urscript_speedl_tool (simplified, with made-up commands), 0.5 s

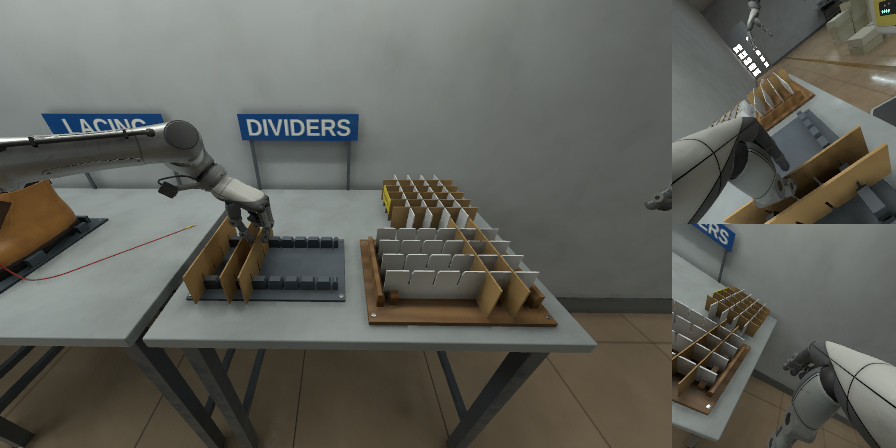R 512 188 287, 0 100 0, 15 0 99, 104, tips 9 -10 133, 25 112 135, 7 113 135, -11 113 131. L -187 346 466, 5 100 0, -100 5 2, 5, tips 16 -35 134, 17 -66 135, 7 -47 80, -11 -44 71. Base. Head 9 33. Camera 438, 0 55 83, 100 0 0

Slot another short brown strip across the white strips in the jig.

right: speedl(in_tool([0.000, 0.000, 0.000, 0.00, 0.00, 0.00]), a=5)
right: rq_move(0)
right: set_thumb([0.000, 0.000, 0.000])
right: set_index([0.000, 0.000, 0.000])
right: set_middle([0.000, 0.000, 0.000])
right: set_ring([0.000, 0.000, 0.000])
left: speedl(in_tool([0.000, 0.001, 0.025, 0.00, 0.00, 0.00]), a=5)
left: rq_move(243)
left: set_thumb([0.000, -0.002, 0.000])
left: set_index([0.000, 0.002, 0.000])
left: set_middle([0.000, 0.000, 0.000])
left: set_ring([0.000, 0.000, 0.000])
set_base([0.000, 0.000, 0.000])
set_head([0.00, 0.00])
